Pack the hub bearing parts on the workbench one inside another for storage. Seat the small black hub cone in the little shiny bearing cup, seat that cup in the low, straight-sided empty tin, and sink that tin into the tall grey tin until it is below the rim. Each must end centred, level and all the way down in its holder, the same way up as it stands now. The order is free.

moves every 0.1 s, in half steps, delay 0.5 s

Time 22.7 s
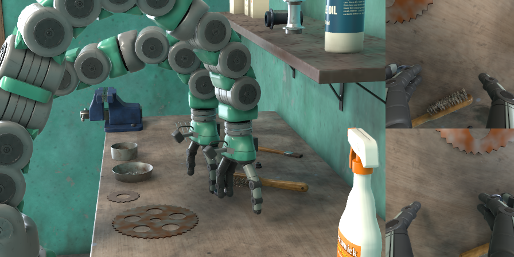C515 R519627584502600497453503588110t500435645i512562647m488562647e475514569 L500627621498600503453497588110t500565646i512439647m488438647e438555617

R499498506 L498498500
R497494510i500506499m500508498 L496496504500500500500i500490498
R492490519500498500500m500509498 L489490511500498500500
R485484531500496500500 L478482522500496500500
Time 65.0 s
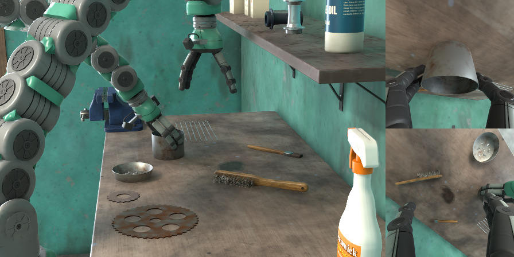C515 R504577656503600498419503558126t500425646i512574646m488574647e460505611 L476623697549583527452500588088t500553646i512448646m488448647e394529657

hold
Lm500520499
L500498500
L500494500
L500488500
L502478500
L506472503
L514478505
L525486511
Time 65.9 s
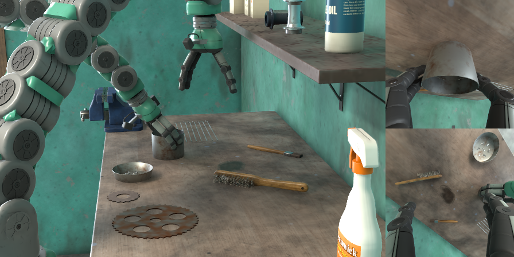C515 R504577656503600498419503558126t500425646i512574646m488574647e460505611 L476623697549583527452500588085t500552645i512450647m488451647e394529657

L537492516
L540496518
L536500518
L537498516
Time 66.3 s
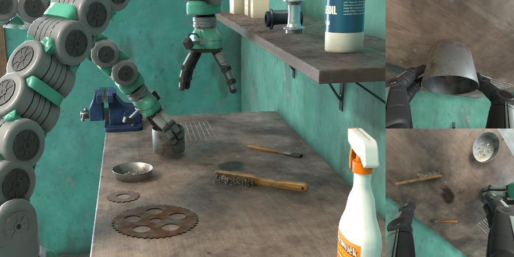C515 R504577656503600498419503558126t500425646i512574646m488574647e460505611 L476619697549583527452500588085t500552645i512450647m488451647e393527656

L533500513
L531498513
L531500515
L531500515
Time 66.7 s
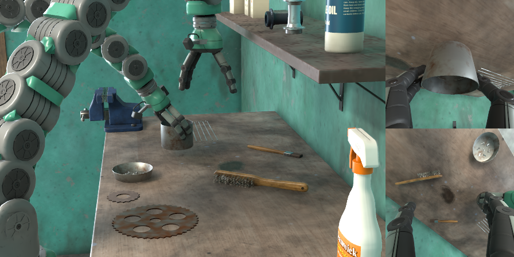C515 R504577656503600498419504558126t500425646i512574646m488574647e459505611 L483616700549583526452500588085t500552645i512450647m488451647e398530658

L531498513
L531500513
L533500515
L531502515
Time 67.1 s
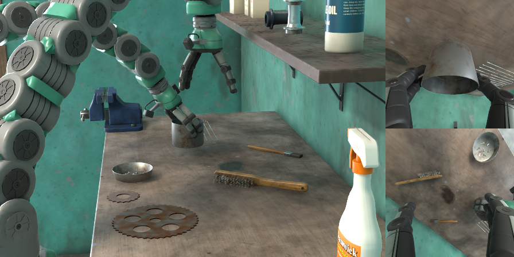C515 R504577656503600498419504558126t500425646i512574646m488574647e459505611 L490616703549583526452500588085t500552645i512450647m488451647e404534658

L531498513
L531502513
L533500515
L531502515
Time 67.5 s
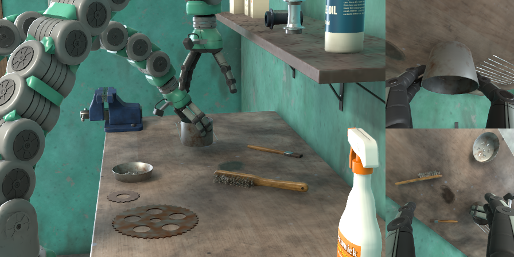C515 R504577656503600498419504558126t500425646i512574646m488574647e459505611 L498616706549583526452500588085t500552645i512450647m488451647e411539658

L533500515
L531502513e530550503
L527508511e528554503
L523512510
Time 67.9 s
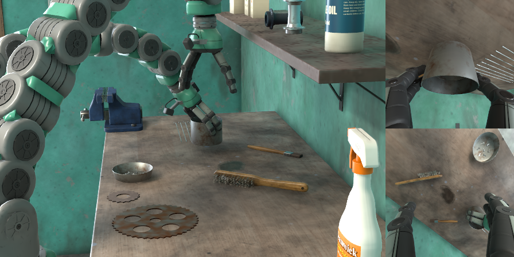C515 R504577656503600498419504558126t500425646i512574646m488574647e459505611 L505616709549583526452500588085t500552645i512450647m488451647e417546659

L515520508
L506524503
L500520502
L500514500t500480499i500517499m500515499
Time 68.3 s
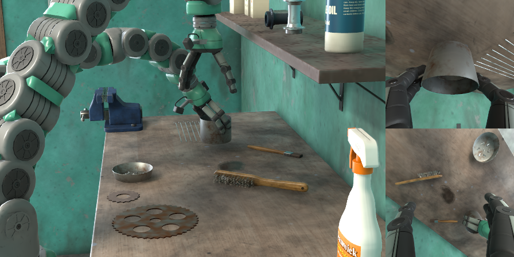C515 R504577656503600498419504558126t500425646i512574646m488574647e459505611 L512617713549583526452500588084t500552645i512450647m488451647e424557660

L500506500t500493500i500506500m500505500
L500502500t500501500i500499500m500499500
Lt500501500i500499500m500499500
L500500500500502500500t500501500i500498500m500498500
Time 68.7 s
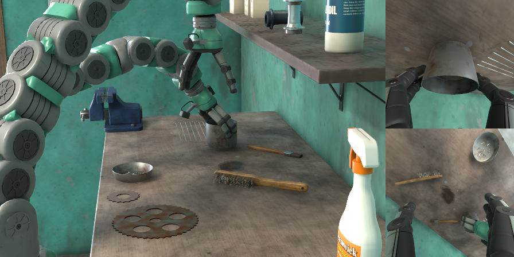C515 R504577656503600498419504558126t500425646i512574646m488574647e459505611 L515620714549583527452500588084t500552645i512450647m488451647e428565661

Lt500502500i500498500m500498500
Lt500505500i500495500m500495500
L500500500t500506500i500494500m500494500
Lt500504500i500496500
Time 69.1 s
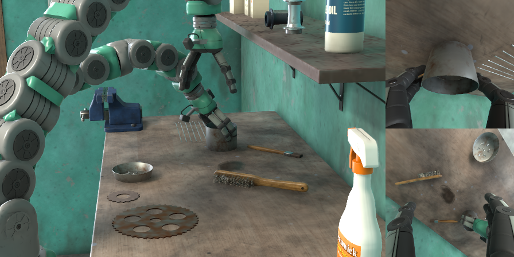C515 R504577656503600498419503558126t500425646i512574646m488574647e459505611 L515623714549583527452500588087t500553645i512449647m488450647e428565661

Lt500501500
hold
hold
hold
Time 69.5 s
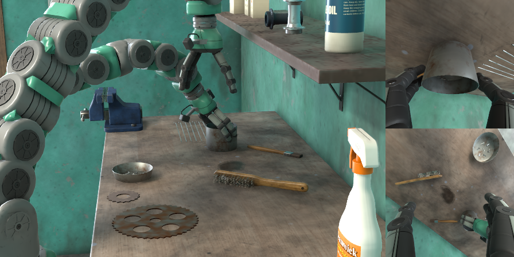C515 R504577656503600498419503558126t500425646i512574646m488574647e460505611 L515623714549583526453500588091t500555645i512447647m488448647e428565661

hold
L494492497t500505500i500495500m500495500
L489480493t500510500i500489500m500489500
L479462486t500514500i500488500m500487500
L470444481t500509501i500488500m500489500
L462430478t500506500
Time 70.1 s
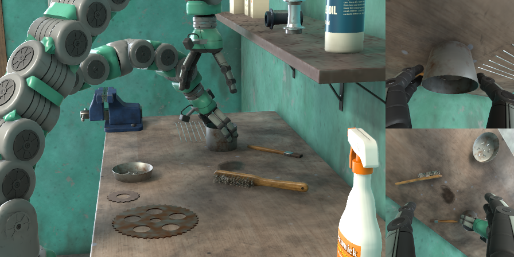C515 R504577656503600498419503558126t500425646i512574646m488574647e460505611 L515623714549583526453500588100t500559645i512443647m488442647e428565661

L460416478i500497500
L458412478e458424482
L460416478
L466424482
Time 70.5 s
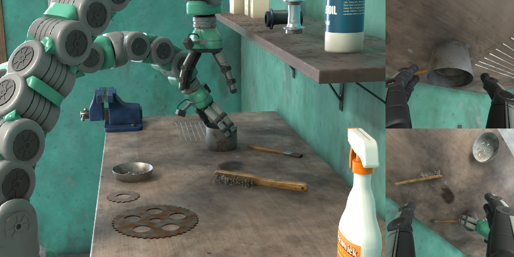C515 R504577656503600498419503558126t500425646i512574646m488574647e460505611 L511617712549583526453500588124t500572645i512431647m488430647e425558660

L471436487
L481452492
L488474495
L494490495
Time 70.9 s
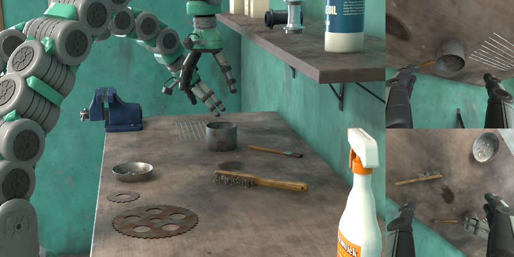C515 R504577656503600498419503558126t500425646i512574646m488574647e460505611 L503598707550583526453500588126t500575645i512426647m488426647e415539656

hold
hold
hold
hold
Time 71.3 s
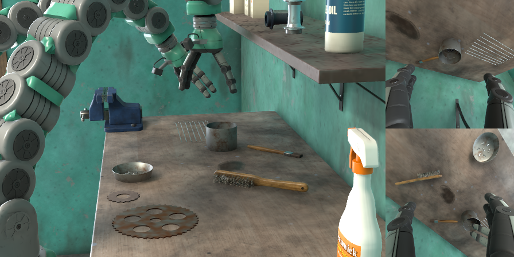C515 R504577656503600498419503558126t500425646i512574646m488574647e460505611 L497586704549583526453500588126t500575645i512426647m488426647e408528654

hold
hold
hold
hold
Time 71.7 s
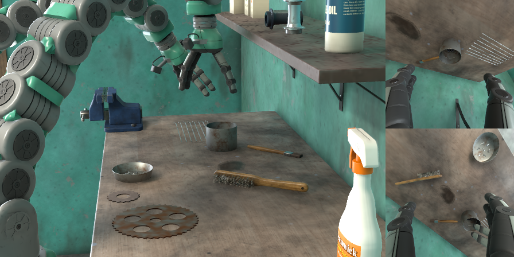C515 R504577656503600498419503558126t500425646i512574646m488574647e460505611 L496585704549583526453500588126t500575645i512426647m488426647e407527654

hold
hold
hold
hold
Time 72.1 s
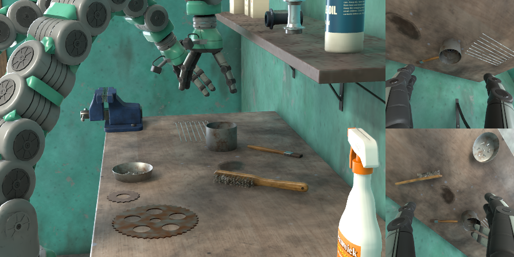C515 R504577656503600498419503558126t500425646i512574646m488574647e460505611 L496585704549583526453500588126t500575645i512426647m488426647e407527654

done
